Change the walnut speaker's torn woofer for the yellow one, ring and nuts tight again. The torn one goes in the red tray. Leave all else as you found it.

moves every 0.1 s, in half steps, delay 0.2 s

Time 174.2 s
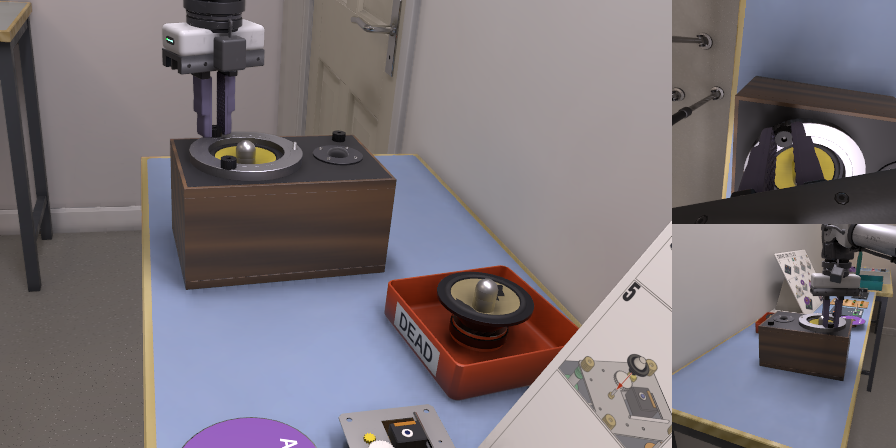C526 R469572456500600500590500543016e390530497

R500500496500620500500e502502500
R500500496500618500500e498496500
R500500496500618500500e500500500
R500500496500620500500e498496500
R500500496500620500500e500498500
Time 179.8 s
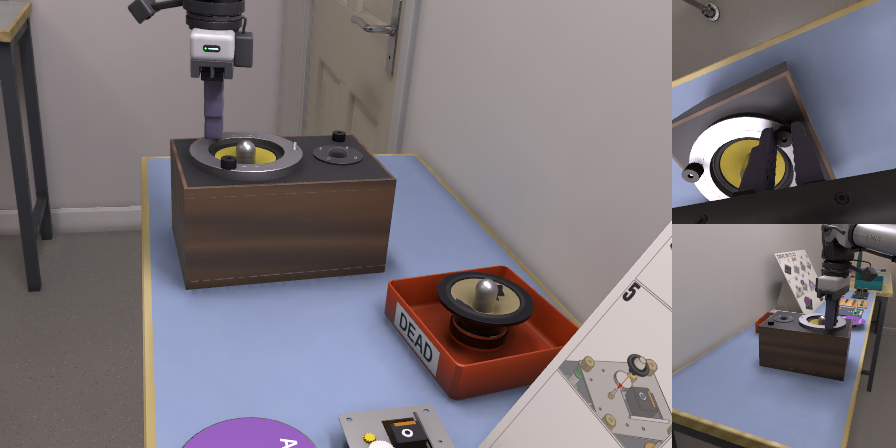C526 R469572456500600500509500600016e390530497

R502500498500596500500e504504500
R502500496500596500500e500496500
R502500496500592500500
R502500496500572500500e504502500
R502500496500552498500e494482496
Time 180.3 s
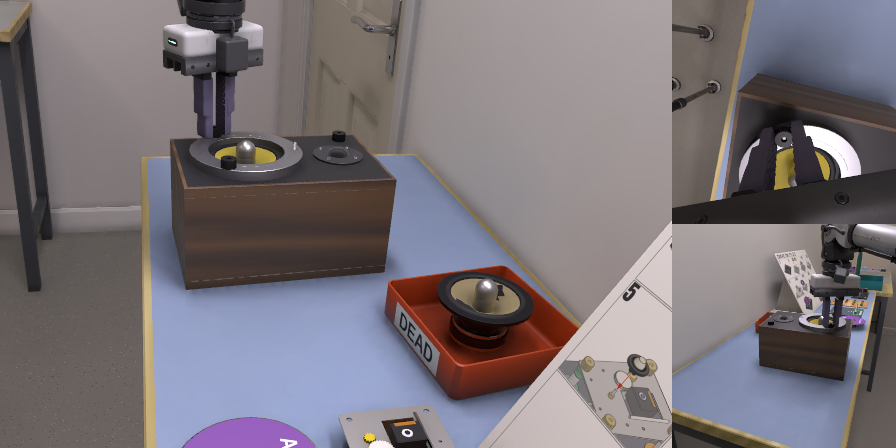C526 R469572456500600500583500556016e390530497

R502500496500544500500
R500500496500542500500
R500500496500542500500
R500500496500542500500
R500500496500542500500e500498500
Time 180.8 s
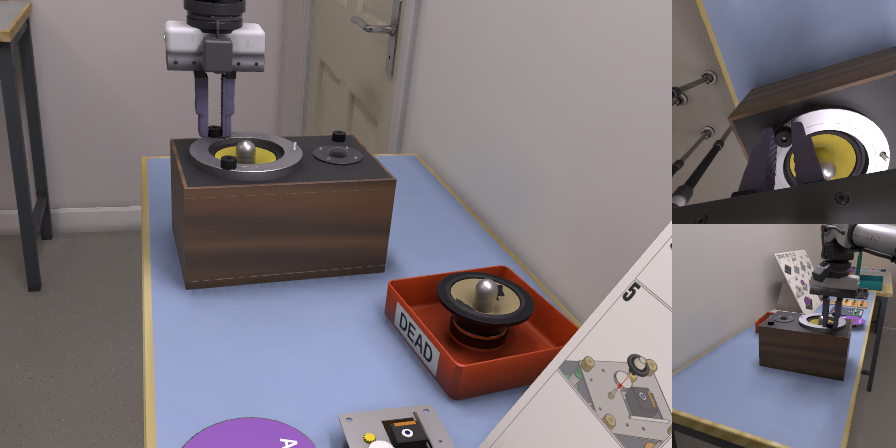C526 R469572456500600500599500515016e390530497

R500500496500538500500e492476495
R500500496500528500500
R500500496500520500500
R500500496500516500500
R500500500500496500500
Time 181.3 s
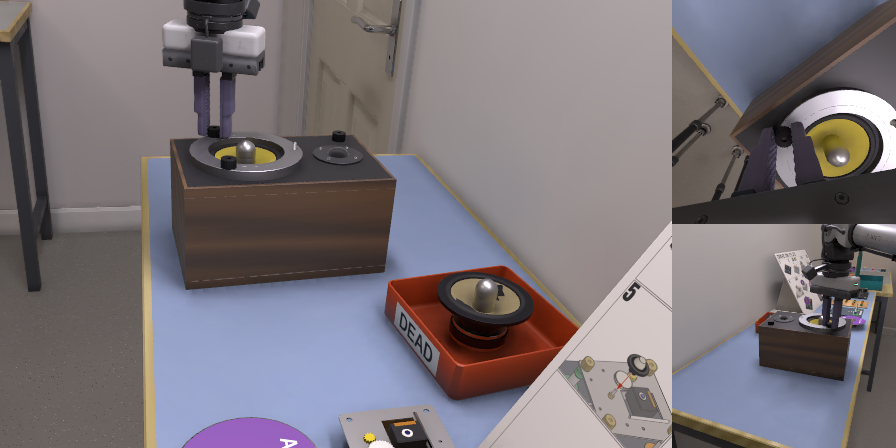C526 R469572456500600500599500485016e390529497

hold
hold
hold
hold
R500500500500510500500
R500500500500522500500
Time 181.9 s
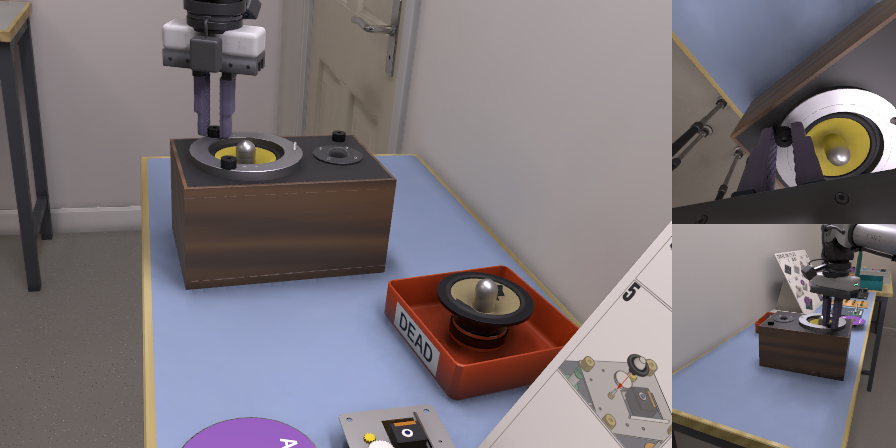C526 R469572456500600500599500486016e390529497

R500500500500528500500
R500500500500528500500
R500500500500528500500
R500500500500528500500e500494498
R500500500500518500500
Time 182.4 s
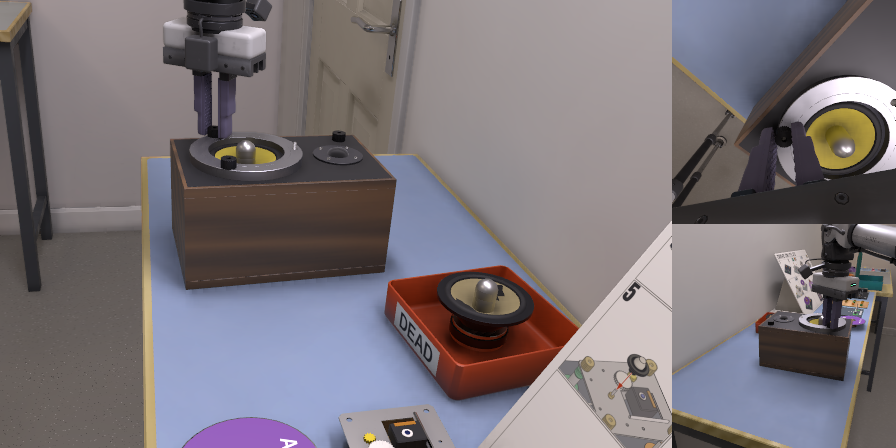C526 R469572456500600500593500464016e391531497

hold
hold
R500500500500502500513
hold
hold
hold
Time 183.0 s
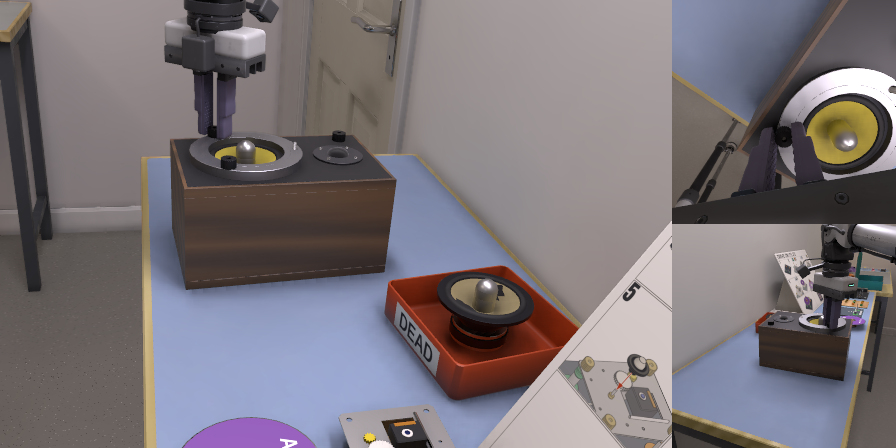C526 R469572456500600500590500457016e390530497

R500498500500500500500
R500494500500492500500
R502486500500478500500
R510478503500458500500
R523472508500440500500
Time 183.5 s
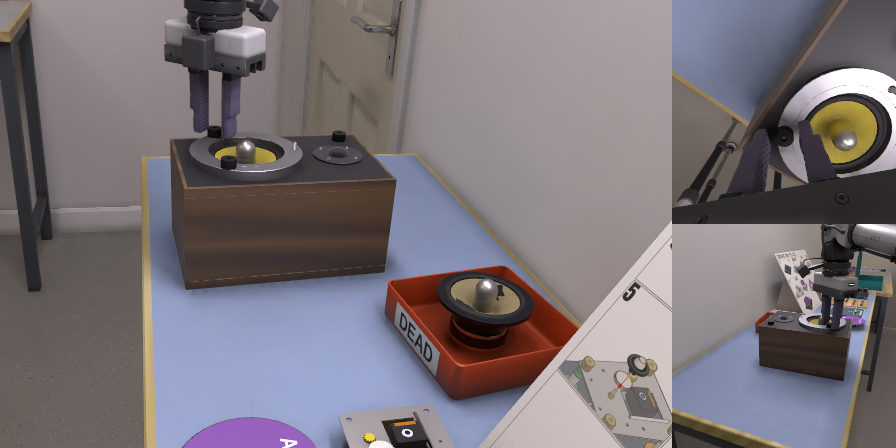C526 R469571456500600500592500461029e390528497

R539480513500426500500
R551492518500416500500
R557498520500414500500e533460484
R557500520500414498500e537468485
R557500518500412498500e544502495
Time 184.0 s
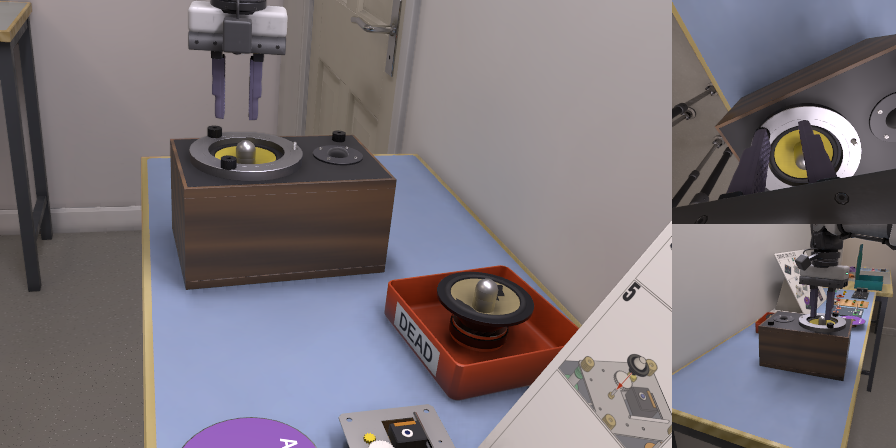C526 R479567459499600500597501525029e397518493

R557500518500412498500e547504494
R557502520500414500500
R557500520500414500500e547498490
R557498518500414498500e549508492
R555502518502414498500e545502487
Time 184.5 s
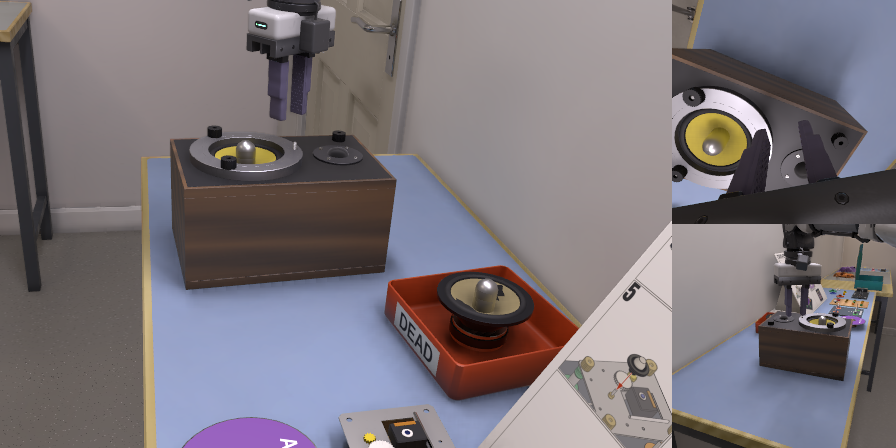C526 R494567465499600500548501588029e410517491

R549506518502420500500
R543510513500432498500
R527512508500450498500
R510514505500470498500
R502508502500486500500
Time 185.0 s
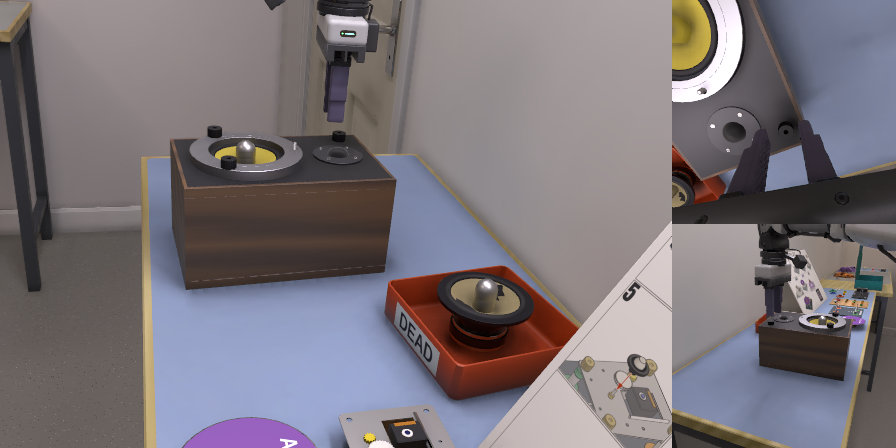C526 R508568469500600500478500598029e420516487

hold
hold
hold
R498504498500508500500
R500508498500518500500
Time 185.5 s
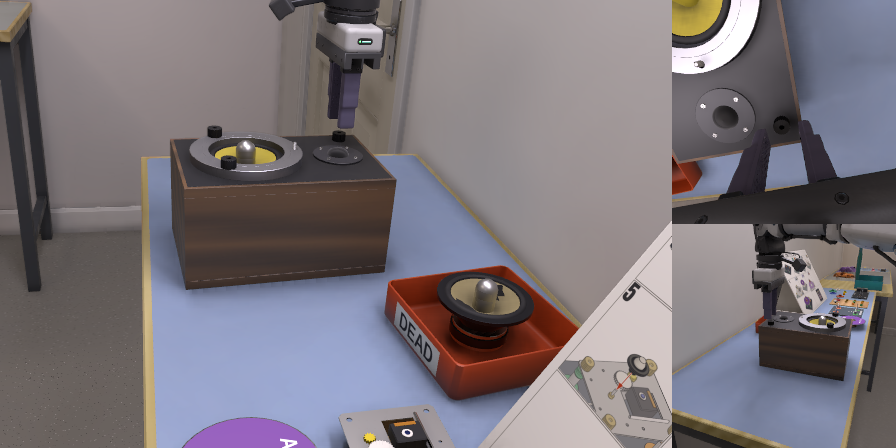C526 R508570469500600500468500595029e420516487

R500514498500524498500
R500518498500524498500
R500518498502514500500
R500518498
R500512498
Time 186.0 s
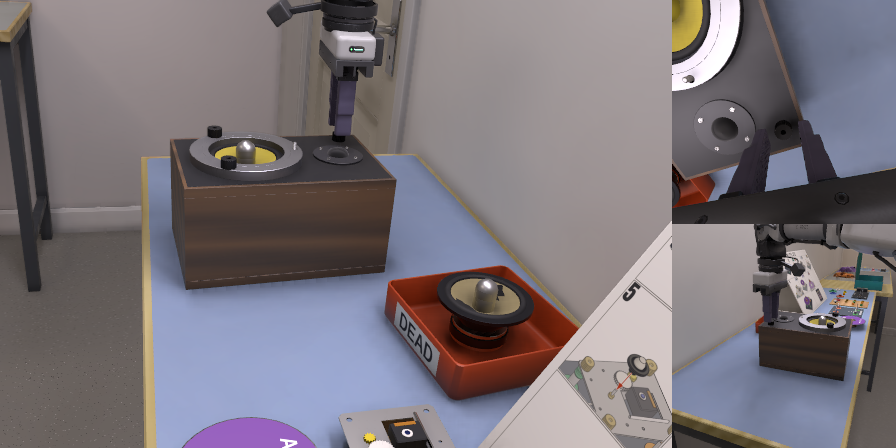C526 R508573469500600500485500599029e420519488

hold
hold
R500500500500500500480
hold
hold
hold
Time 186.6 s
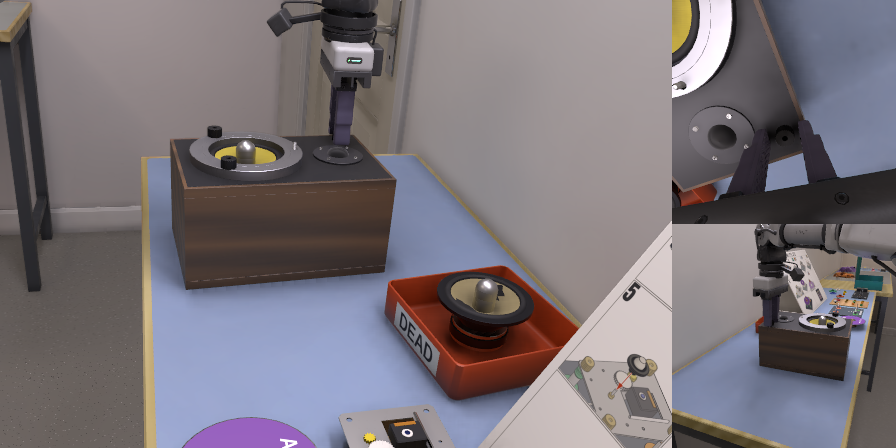C526 R508575469500600501485499599027e420520488

hold
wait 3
R500494502500490500500
R500488500500476500500
R498478498498456500500
R494470494498438498500e496496502
